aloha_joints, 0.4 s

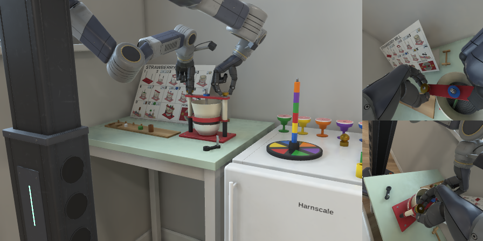R joints 14 72 -69 27 98 -96 -110, 572 -128 1037, 0 0 -100, -53 85 0, 21, tips 14 27 125, 24 64 126, 7 63 125, -10 41 66, -21 40 59. L joints -60 50 55 71 -63 -73 40, 573 27 1038, -1 0 -100, -85 -52 1, 22, tips 15 -27 124, 24 -64 126, 6 -64 125, -10 -40 66, -21 -39 60. Torso joints 752. Base. Camera -564 -654 1218, 82 53 -23, 53 -85 -3
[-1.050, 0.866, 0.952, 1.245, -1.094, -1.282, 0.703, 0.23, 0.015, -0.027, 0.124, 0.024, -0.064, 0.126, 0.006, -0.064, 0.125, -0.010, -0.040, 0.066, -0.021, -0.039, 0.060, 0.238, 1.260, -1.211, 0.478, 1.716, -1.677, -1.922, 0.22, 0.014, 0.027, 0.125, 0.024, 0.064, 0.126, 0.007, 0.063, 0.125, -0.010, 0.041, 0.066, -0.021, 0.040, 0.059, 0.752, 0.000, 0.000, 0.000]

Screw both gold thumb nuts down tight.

[-0.981, 0.765, 0.971, 1.419, -0.538, -1.222, -0.156, 0.04, 0.016, -0.044, 0.119, 0.022, -0.054, 0.122, 0.006, -0.056, 0.122, -0.010, -0.040, 0.061, -0.020, -0.039, 0.054, 0.559, 1.111, -1.247, 1.012, 1.596, -1.287, -1.171, 0.04, 0.017, 0.047, 0.119, 0.023, 0.055, 0.123, 0.006, 0.056, 0.122, -0.010, 0.041, 0.060, -0.020, 0.040, 0.056, 0.753, 0.000, 0.000, 0.000]
